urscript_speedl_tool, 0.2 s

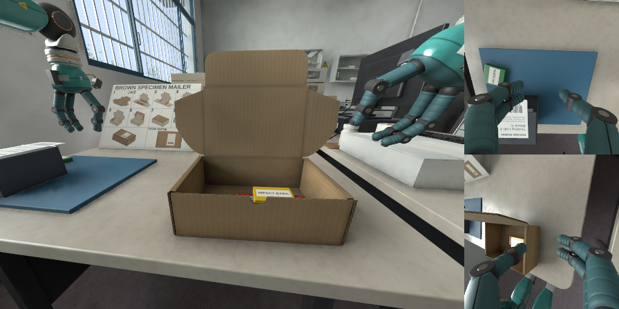R 248 39 272, -48 84 24, 88 48 5, 48, tips 0 -33 146, 12 33 147, -12 32 147. L -407 60 432, 1 100 0, 99 -1 -14, 55, tips 0 36 145, 12 -36 146, -12 -36 146. Base. Head 7 18. Camera 184, 0 31 95, 100 0 0

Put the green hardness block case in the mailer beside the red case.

speedl(in_tool([0.000, 0.000, 0.000, 0.00, 0.00, 0.00]), a=5) # right
rq_move(157) # right
set_thumb([0.000, 0.000, 0.000]) # right
set_index([0.000, 0.000, 0.000]) # right
set_middle([0.000, 0.000, 0.000]) # right
speedl(in_tool([-0.007, -0.242, 0.013, -0.03, 0.03, 0.50]), a=5) # left
rq_move(143) # left
set_thumb([0.000, 0.000, 0.000]) # left
set_index([0.000, 0.000, 0.000]) # left
set_middle([0.000, 0.000, 0.000]) # left
set_base([0.000, 0.000, 0.00])
set_head([0.00, 0.00])
